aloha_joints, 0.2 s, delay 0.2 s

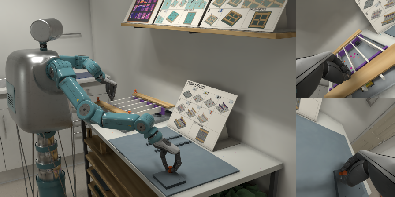R joints 4 56 48 47 40 -57 -10, 269 -826 39, 0 0 -100, 61 -79 0, 10, tips 15 32 124, 21 57 126, 4 58 125. L joints 87 -5 -91 101 47 -104 107, 403 -96 162, 0 0 -100, -99 -10 0, 0, tips 14 -43 123, 21 -50 125, 5 -49 125. Torso joints 356. Base. Camera -474 -1719 687, 56 78 -28, 81 -59 -2
[1.517, -0.093, -1.582, 1.759, 0.817, -1.821, 1.866, 0.00, 0.014, -0.043, 0.123, 0.021, -0.050, 0.125, 0.005, -0.049, 0.125, 0.078, 0.972, 0.832, 0.817, 0.705, -0.987, -0.173, 0.11, 0.015, 0.032, 0.124, 0.021, 0.057, 0.126, 0.004, 0.058, 0.125, 0.356, 0.000, 0.000, 0.000]

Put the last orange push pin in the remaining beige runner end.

[1.517, -0.093, -1.582, 1.759, 0.817, -1.821, 1.866, 0.00, 0.016, -0.053, 0.120, 0.020, -0.041, 0.122, 0.005, -0.046, 0.123, 0.077, 0.973, 0.833, 0.818, 0.705, -0.989, -0.172, 0.00, 0.015, 0.034, 0.124, 0.021, 0.051, 0.125, 0.004, 0.053, 0.125, 0.356, 0.000, 0.000, 0.001]
